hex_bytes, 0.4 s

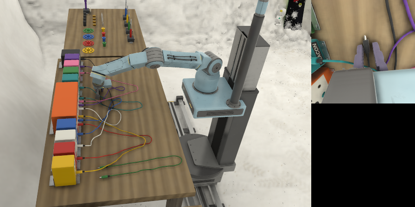R -274 1123 1525, -13 91 40, 95 0 31, 21. Base. Camera 1138, 4 62 79, 100 -7 0

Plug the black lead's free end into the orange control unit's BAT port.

801800805800800800FFF800800800
